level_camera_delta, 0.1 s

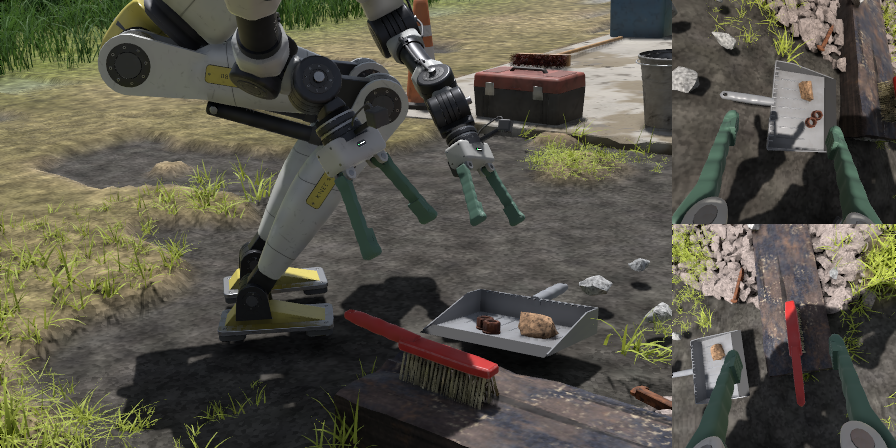R 70 411 1179, 46 84 -28, -65 10 -75, 124. L 283 527 1563, 29 76 -58, -66 -28 -69, 124. Camera 724, -2 32 95, 100 6 0

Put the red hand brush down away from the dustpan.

done
